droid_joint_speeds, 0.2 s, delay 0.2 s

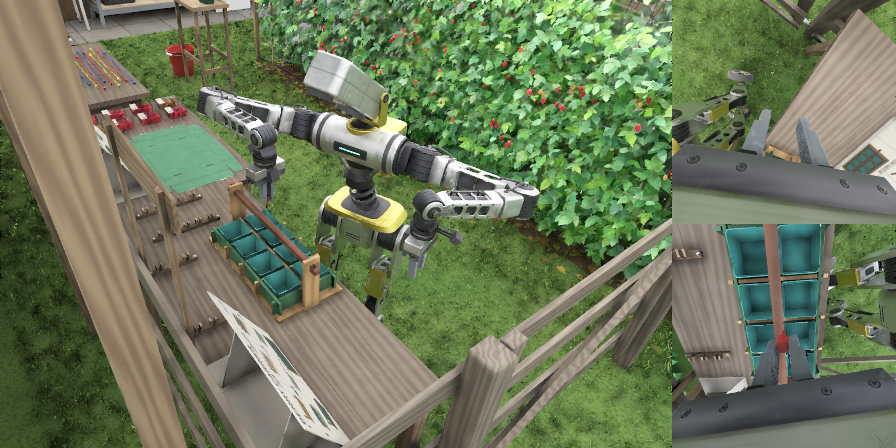R joints 115 49 -97 127 -70 90 -2, 326 -157 253, 0 0 -100, -98 20 0, 14. L joints 111 84 -99 125 99 -99 -51, 326 344 224, 0 -1 -100, 100 -4 0, 34. Torso joints 467. Base. Camera 1267 642 1105, -68 -40 -61, -53 85 4

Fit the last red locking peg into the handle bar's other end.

[-0.03, -0.16, 0.01, -0.10, -0.01, -0.03, 0.05, 1.00, 0.00, 0.00, 0.00, -0.01, 0.00, 0.00, 0.00, 0.69, 0.000, 0.000, 0.000, 0.00]
